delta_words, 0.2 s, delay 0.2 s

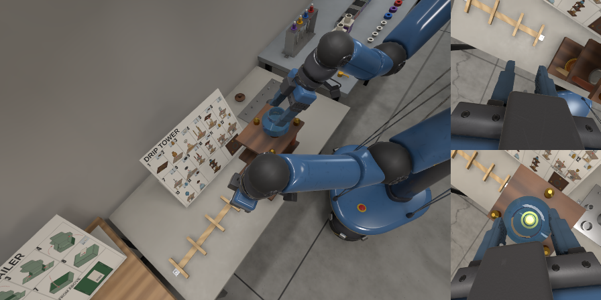R 82 575 445, -50 86 -5, -10 0 99, 64. L -42 625 214, -31 94 14, 40 0 92, 33. Base. Camera 988, -11 86 49, 99 12 0

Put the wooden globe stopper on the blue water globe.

R right 6 up 30 away 9 L right 0
